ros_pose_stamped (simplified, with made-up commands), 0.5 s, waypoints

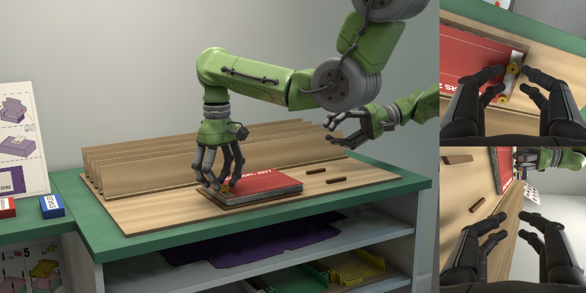R 445 -37 931, 26 94 -21, 1 22 98, 19, tips 18 -17 147, 18 17 147, -18 17 147, -18 -18 147. L 375 324 877, 0 -1 -100, -27 96 -1, 27, tips 18 21 146, 18 -21 146, -18 -21 146, -18 21 146. Base. Camera -649 799 1257, 88 -41 -25, -43 -90 -3
right_pose: {position: {x: 0.4447, y: -0.0372, z: 0.9307}, orientation: {x: 0.086, y: 0.774, z: 0.620, w: 0.101}}
right_gripper: {position: 0.0187}
right_thumb: {thumb_x: 0.0181, thumb_y: -0.0173, thumb_z: 0.1468}
right_index: {index_x: 0.0184, index_y: 0.0175, index_z: 0.1466}
right_middle: {middle_x: -0.0184, middle_y: 0.0174, middle_z: 0.1469}
right_ring: {ring_x: -0.0184, ring_y: -0.0176, ring_z: 0.1470}
left_pose: {position: {x: 0.3753, y: 0.3239, z: 0.8774}, orientation: {x: -0.136, y: 0.991, z: -0.003, w: 0.000}}
left_gripper: {position: 0.0265}
left_thumb: {thumb_x: 0.0184, thumb_y: 0.0213, thumb_z: 0.1463}
left_index: {index_x: 0.0184, index_y: -0.0212, index_z: 0.1463}
left_middle: {middle_x: -0.0184, middle_y: -0.0205, middle_z: 0.1463}
left_ring: {ring_x: -0.0184, ring_y: 0.0209, ring_z: 0.1461}
base: {forward: 0.0000, left: 0.0000, turn_left: 0.000}

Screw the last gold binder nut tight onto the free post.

right_pose: {position: {x: 0.4446, y: -0.0374, z: 0.9307}, orientation: {x: 0.086, y: 0.773, z: 0.620, w: 0.101}}
right_gripper: {position: 0.0182}
right_thumb: {thumb_x: 0.0181, thumb_y: -0.0162, thumb_z: 0.1457}
right_index: {index_x: 0.0184, index_y: 0.0177, index_z: 0.1466}
right_middle: {middle_x: -0.0184, middle_y: 0.0168, middle_z: 0.1460}
right_ring: {ring_x: -0.0184, ring_y: -0.0173, ring_z: 0.1469}
left_pose: {position: {x: 0.3598, y: 0.3363, z: 0.8773}, orientation: {x: -0.665, y: 0.747, z: -0.001, w: -0.001}}
left_gripper: {position: 0.0276}
left_thumb: {thumb_x: 0.0184, thumb_y: 0.0215, thumb_z: 0.1463}
left_index: {index_x: 0.0184, index_y: -0.0221, index_z: 0.1466}
left_middle: {middle_x: -0.0184, middle_y: -0.0199, middle_z: 0.1463}
left_ring: {ring_x: -0.0184, ring_y: 0.0210, ring_z: 0.1461}
base: {forward: -0.0002, left: 0.0001, turn_left: 0.000}
